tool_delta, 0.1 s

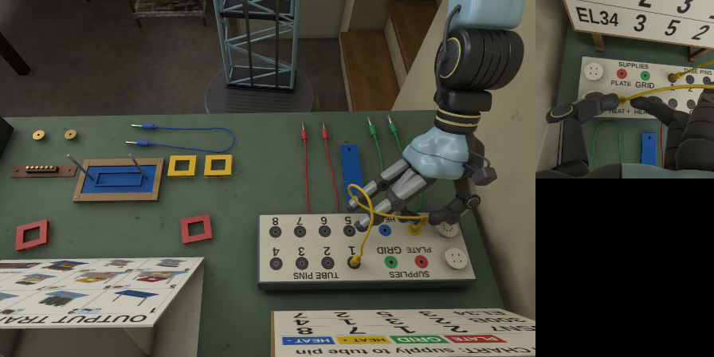R 271 565 220, -7 83 -56, -100 -9 -2, 16, tips 0 -20 158, 30 125 157, 0 19 160, -30 125 157. Camera 678, -1 88 48, 100 2 0

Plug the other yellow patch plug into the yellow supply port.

R501500499500500500492t500504500i500500500m500495500r500500500
